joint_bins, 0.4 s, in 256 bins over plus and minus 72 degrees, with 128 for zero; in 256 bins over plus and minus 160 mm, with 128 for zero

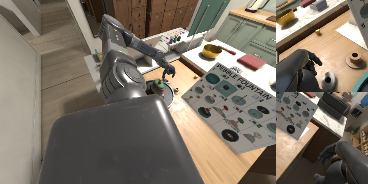R joints 93 90 -74 129 -85 67 -155, 349 -299 303, -4 13 -99, 94 33 0, 30, tips 15 24 124, 24 69 125, 6 70 125, -10 40 66, -22 40 60. L joints 52 93 -86 98 107 -18 -2, 373 491 57, 2 -26 -97, -100 -7 0, 44, tips 15 -6 124, 15 -87 126, 6 -43 74, -10 -41 66, -21 -39 59. Torso joints 386. Base. Head 75 56. Camera 8 69 605, 15 53 -83, 96 -26 0

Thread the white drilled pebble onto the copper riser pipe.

128 128 128 128 128 128 128 80 128 128 128 128 128 128 128 128 128 128 128 128 128 128 128 127 126 127 126 131 131 125 118 128 128 128 128 128 128 128 128 128 128 128 128 128 128 128 128 128 128 128 128 128
